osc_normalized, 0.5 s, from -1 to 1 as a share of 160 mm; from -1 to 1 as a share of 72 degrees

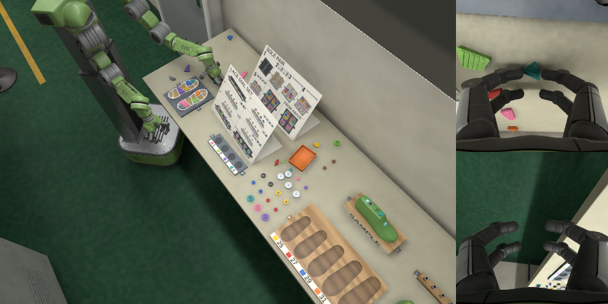R 370 -435 68, 17 -10 -98, 49 87 0, 37, tips 18 -27 131, 18 26 131, -18 26 131, -18 -26 131. L 586 12 11, 14 15 -98, -73 68 0, 24, tips 18 20 131, 18 -20 131, -18 -20 130, -18 20 131. Base. Camera 996 -1274 1593, -15 46 -88, 98 17 -8

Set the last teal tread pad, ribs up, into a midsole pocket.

[0.000, 0.000, 0.000, 0.000, 0.000, 0.000, 0.42, 0.000, 0.000, 0.000, 0.000, 0.000, 0.000, 0.000, 0.000, 0.000, 0.000, 0.000, 0.000, -0.001, -0.001, -0.017, 0.000, 0.000, 0.000, 0.67, 0.000, 0.007, 0.001, 0.000, 0.010, 0.000, 0.000, 0.045, 0.000, 0.000, -0.045, 0.000, 0.000, 0.000, 0.000]
